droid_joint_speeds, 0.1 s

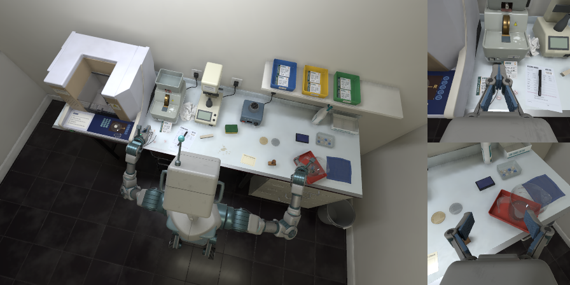R joints 3 60 29 115 -140 81 26, 475 -600 211, 73 -37 -57, -43 -90 4, 96. L joints 6 38 30 132 -134 80 7, 473 438 196, 90 -1 -45, -1 -100 0, 0. Torso joints 381. Base. Camera -80 -56 1496, 39 4 -92, 22 -97 5

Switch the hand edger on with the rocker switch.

[0.00, 0.00, 0.00, 0.00, 0.00, 0.00, 0.00, 0.00, -0.07, -0.21, -0.24, -0.45, -0.20, -0.40, -0.33, 1.00, -0.001, 0.000, 0.000, 0.00]
